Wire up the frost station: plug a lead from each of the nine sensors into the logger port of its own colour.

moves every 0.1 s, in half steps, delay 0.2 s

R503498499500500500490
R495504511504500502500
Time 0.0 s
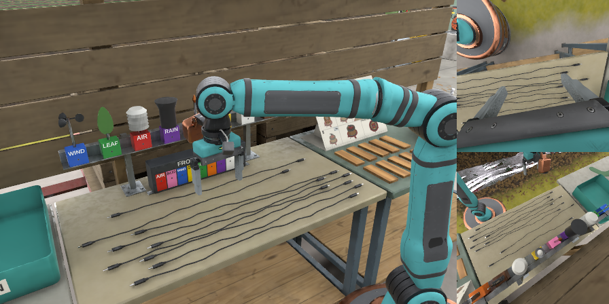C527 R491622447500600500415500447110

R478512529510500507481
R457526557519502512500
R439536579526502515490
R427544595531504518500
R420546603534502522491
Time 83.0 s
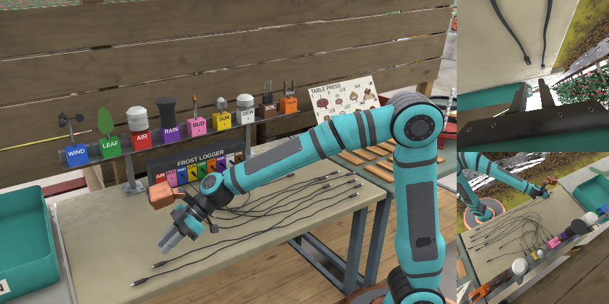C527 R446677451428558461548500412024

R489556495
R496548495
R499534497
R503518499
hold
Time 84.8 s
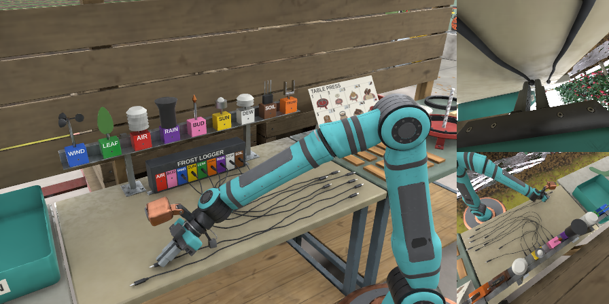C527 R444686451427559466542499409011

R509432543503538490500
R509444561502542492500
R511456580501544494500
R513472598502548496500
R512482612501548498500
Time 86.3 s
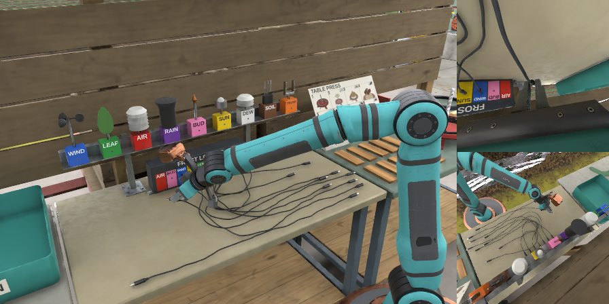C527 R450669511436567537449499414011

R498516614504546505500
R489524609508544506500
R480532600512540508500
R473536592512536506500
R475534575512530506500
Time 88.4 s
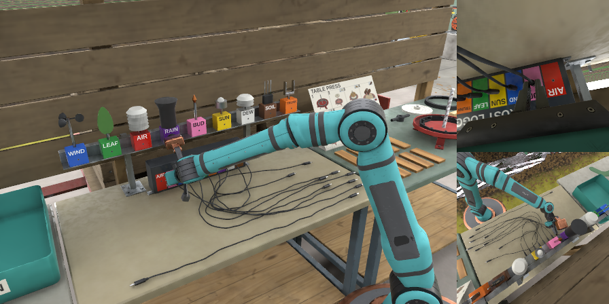C527 R442678554461558572412500452011

R495500506
R498498499
hold
R500498500
hold
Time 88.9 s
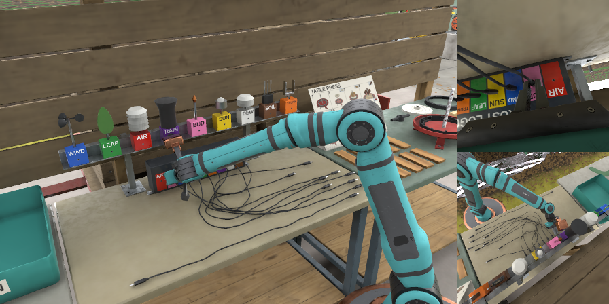C527 R442679554461558572412500452011

hold
R503496499500500500500
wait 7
R503496499500500500514
hold
hold
R503496499
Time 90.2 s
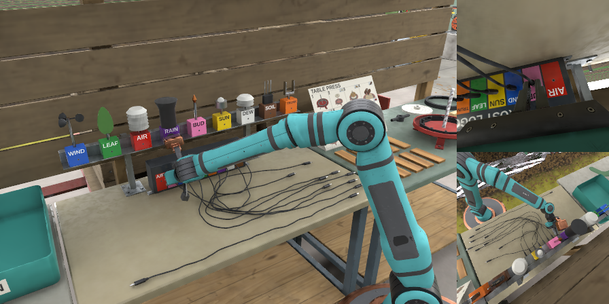C527 R442679554461558572412500452024

R505494496500498500500
R508484484498492499500
R514472469495482497500
R523456447491472495500
R528448427488464494500
R528446411489458495500
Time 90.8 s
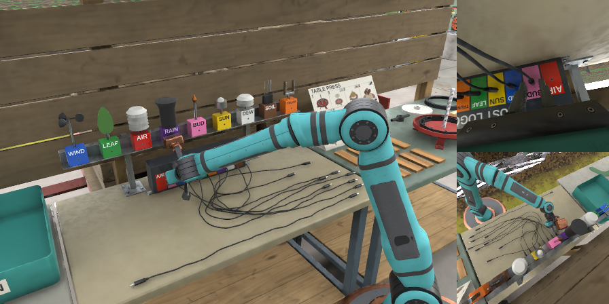C527 R443676551458559568415501447025

R520454400492456494500
R508470392496454495500
R498486385496454498500
R490498378497452501500
R486506374499452502500
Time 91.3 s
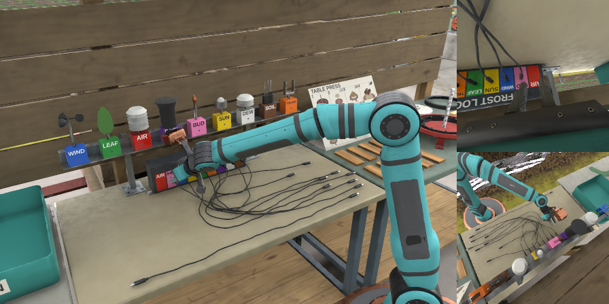C527 R447667531442565549436501424025

R482510372501452503500
R481512369502452505500
R482510372502454505500
R484510373500454504500
R485510380500456504500
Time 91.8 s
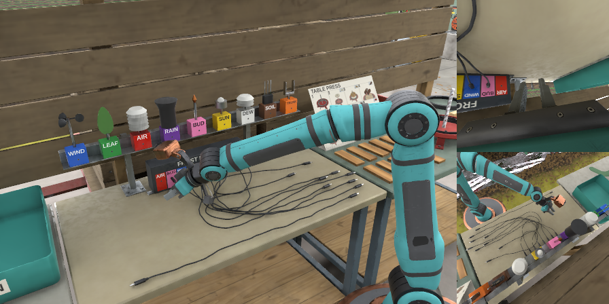C527 R444669504428564526466501406025

R486512383498458504500
R488510388498460504500
R487510385498460504500
R488510379498456504500
R487512372498454504500
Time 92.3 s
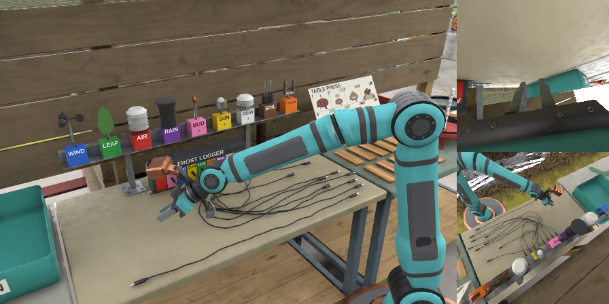C527 R441671479421562503496501400025

R487512368497452505500
R487512368497452505500
R489510373497454505500
R490508383496456503500
R493508404496464503500
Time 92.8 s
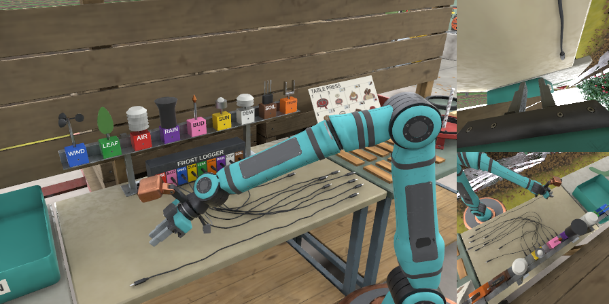C527 R438674453423559477529501404025

R495506430497474501500
R499502459497484501500
R501498480
hold
hold
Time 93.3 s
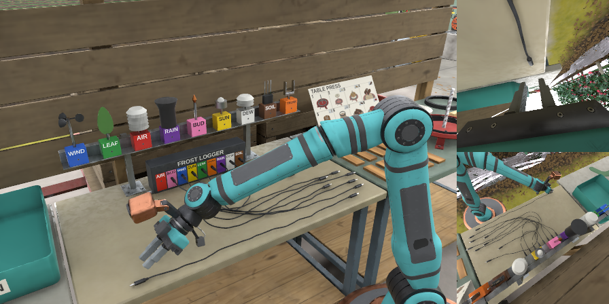C527 R436676436429558460549500413025

R501502498
R497516496
R491534495
R486552493500502500500
R484560492
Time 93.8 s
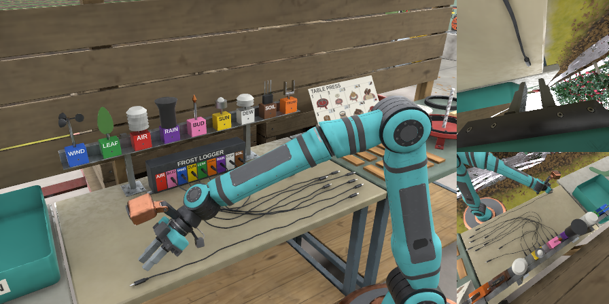C527 R436677435429558459549500413025

R490552493
R496538495
R501520498
R503508499
hold
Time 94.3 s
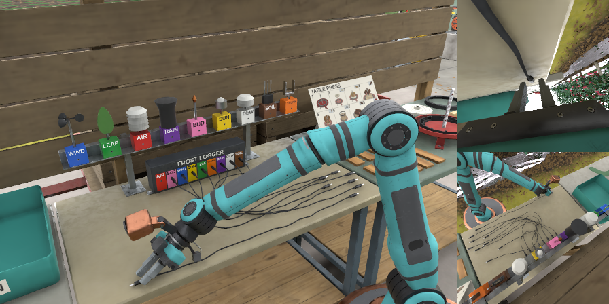C527 R433689434429558460549499413025

hold
R503498499
R503498499500500500476
hold
hold
hold
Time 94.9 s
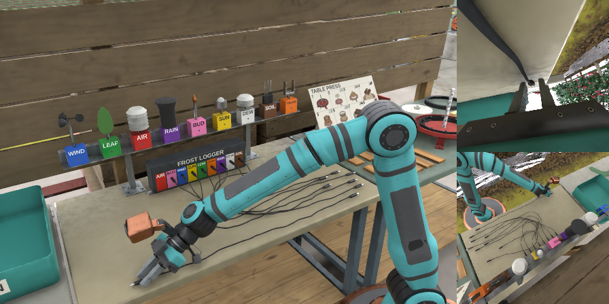C527 R433689434429557460549500413011

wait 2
R504476502500508500500
R505452507500518500500
R509422518502530501500
R512410533502538501500
R511418548502542501500
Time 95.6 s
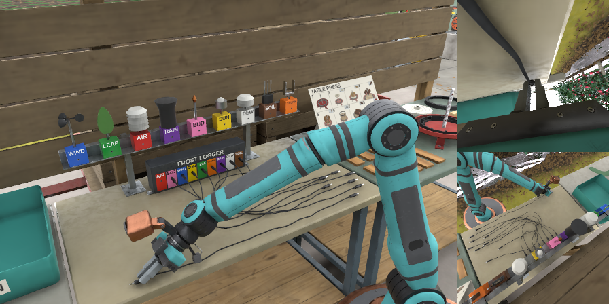C527 R433685435427558464543499410011

R509432561499540502500
R508452567499538502500
R508468572499534502500
R509480579502532501500
R509488583502532501500
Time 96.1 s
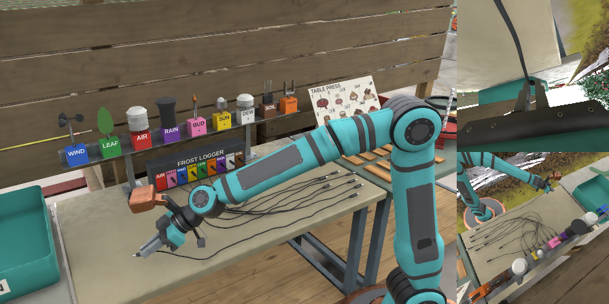C527 R435671446419558486516499401011

R508492585502530501500
R508496585500530500500
R510496590500532500500
R512498596500534500500
R513496606500538500500
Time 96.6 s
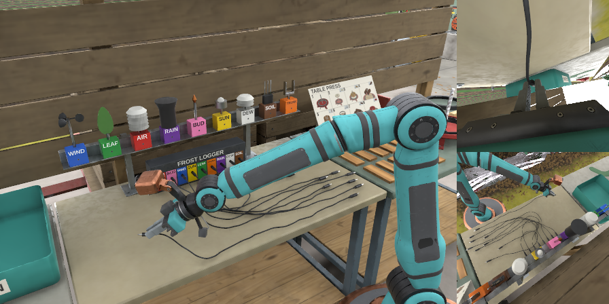C527 R436669464418557505494500400011

R512496621500542500500
R515494633503546499500
R515494638503548499500
R517492639503548499500
R519494638502550501500
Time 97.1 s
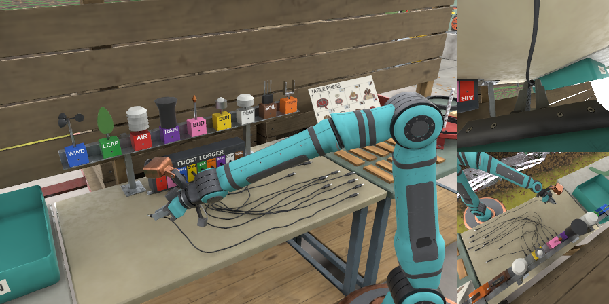C527 R438669489423558528465499406011

R518498637502550501500
R513502632502548501500
R505510626501546498500
R495518619501546498500
R484530611501544498500
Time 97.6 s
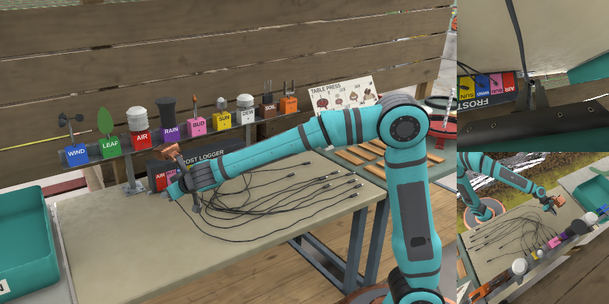C527 R441669518438557553435499424011

R477538603502542501500
R474538586502536501500
R478532565500528500500
R486520540500518500500
hold
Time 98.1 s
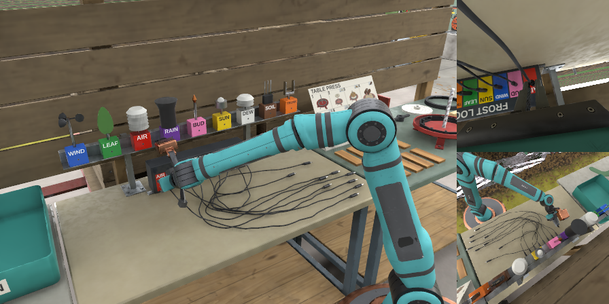C527 R436677540456557569415500447011

hold
hold
hold
R500498504
R497496510
R495496515
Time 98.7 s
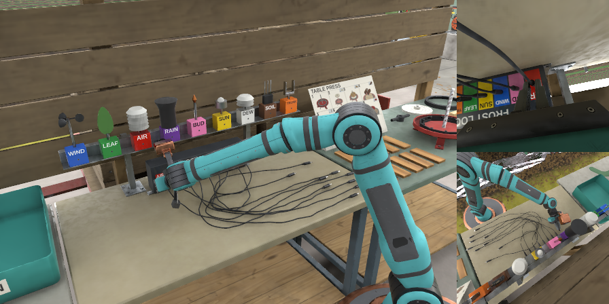C527 R435679544460557572412500452011

R492496516
R490498520
R488498523
R486500527
R487500525
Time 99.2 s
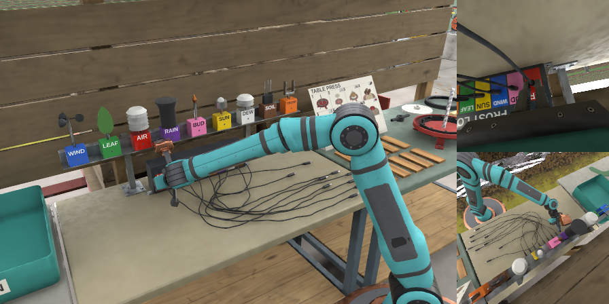C527 R433679547461558572412500452011

R486500522502500501500
R489500517
R495500506
R497498501
R500498500
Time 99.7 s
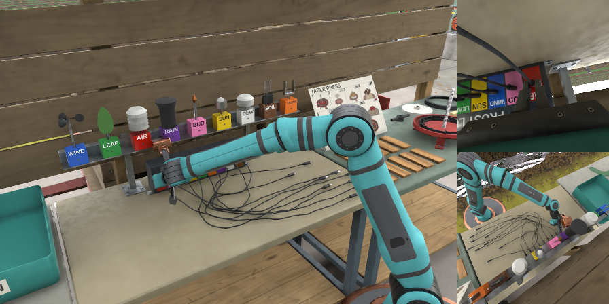C527 R432679549462559572412501453011

hold
hold
R503496499500500500500
hold
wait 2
R503496499500500500513
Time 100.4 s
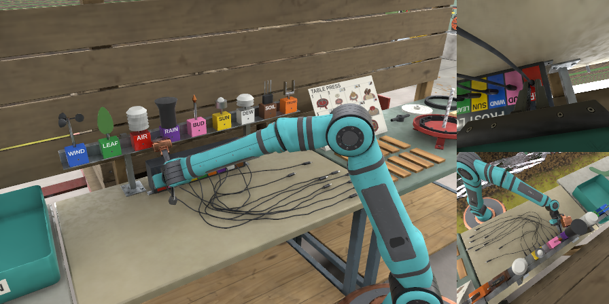C527 R432679549462558572412500453011

hold
R504494497
R509484487501504503500
R519470472501510503500
R539450450502520501500
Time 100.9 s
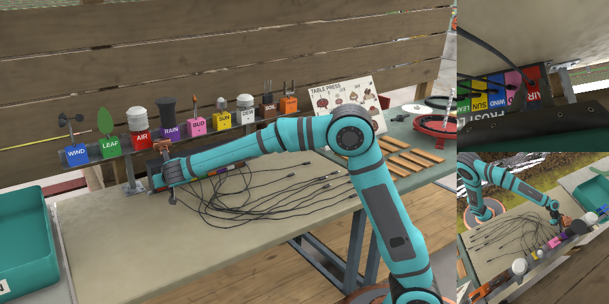C527 R433678548462558572412500453024

R560436434500528500500
R590438434500534500500
R614452444500538500500
R634472465500540500500
R644490482500538500500
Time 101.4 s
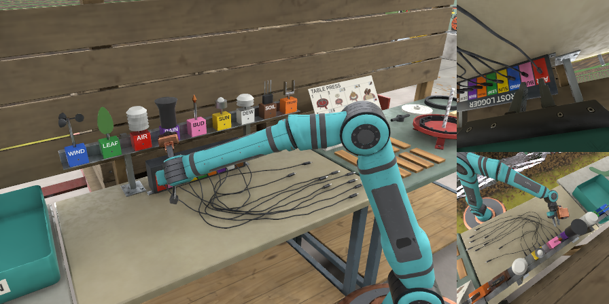C527 R446667537476557578404499472024

R649500493500538500500
R649506498499536497500
R651506499499536497500
R651508499499536497500
R651508499500536500500
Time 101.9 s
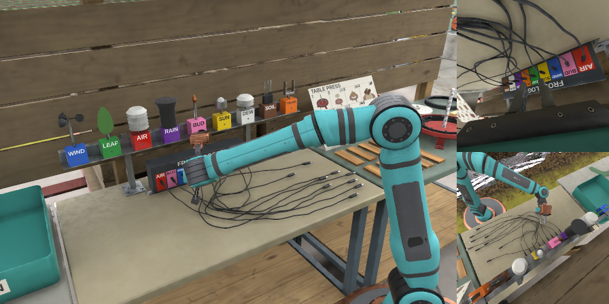C527 R477667534498557582400499498024

R651508499500536500500
R650508496498536499500
R650508496499536497500
R650508496499536497500
R650508496501536498500
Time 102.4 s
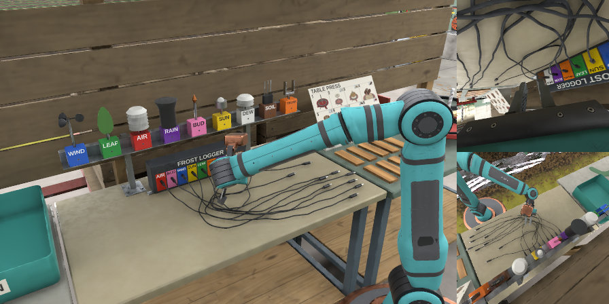C527 R509669534519557580403499524024

R650508496500536500500
R650508496498536499500
R650508496498536499500
R649508493498536499500
R649508493500536500500
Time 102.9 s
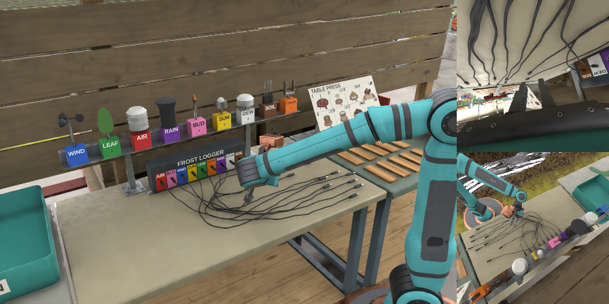C527 R540671533539558572412499548024

R649508493501536498500
R649508493501536498500
R649508493498536499500
R648508492498536499500
R646508491498536499500
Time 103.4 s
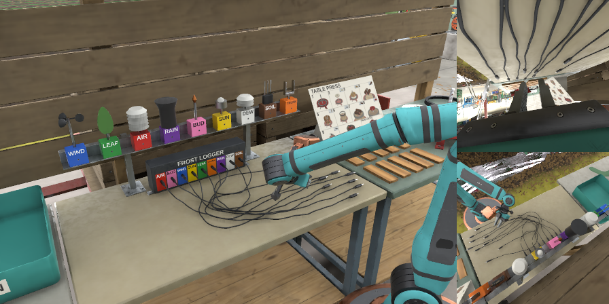C527 R572673532556557560427499569024

R643508492501536498500
R637508491500534500500
R615506491500528500500
R589504494500522500500
R554500496
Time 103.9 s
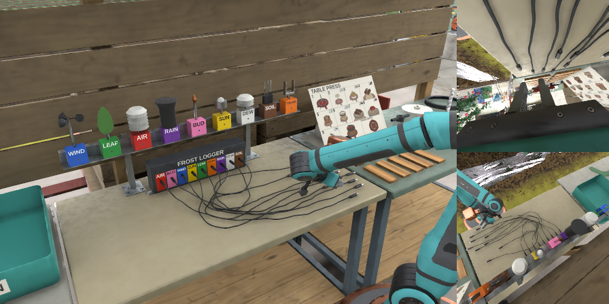C527 R601675531569558544447500585024

R526500498
hold
hold
hold
hold
hold
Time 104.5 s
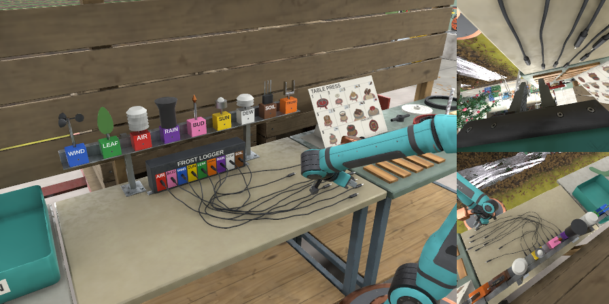C527 R608676530571557540451500587024

R500500500
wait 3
R507516499500502500500
R513536502
R517554502
R517560502
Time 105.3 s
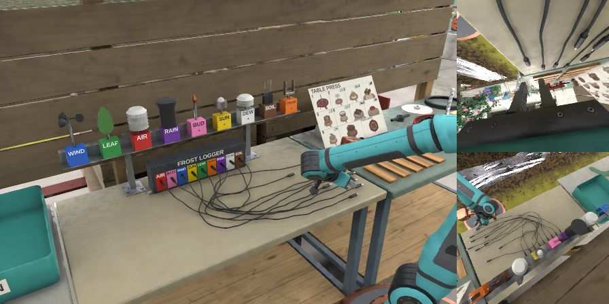C527 R609678531572557540452500588024

R513552500500502500500
R509540500
R503524499
hold
R501504498
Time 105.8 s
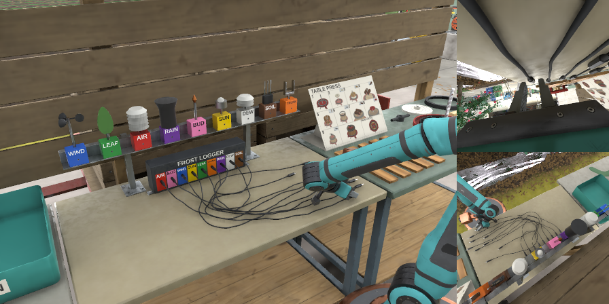C527 R611689531572557539453500588024

hold
R501498498500500500477
hold
hold
hold
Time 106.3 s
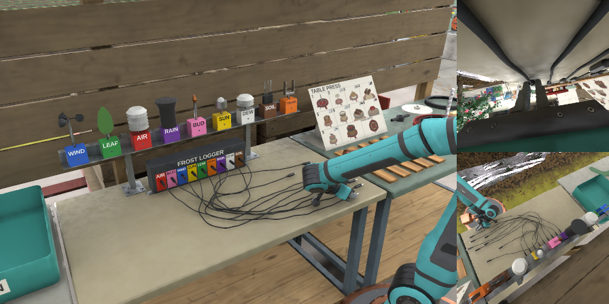C527 R611689531572557539453500588010

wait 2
R496474498500494500500
R490448497500488500500
R479410494500480500500
R467388494500476500500
R449378494500472500500
R430380496502470501500
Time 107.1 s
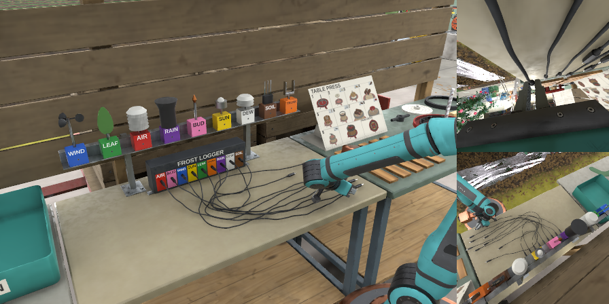C527 R609680531569557544446500584010

R411392497502468501500
R395404498500468500500
R384418499500468500500
R374428501500470500500
R369436501502470501500
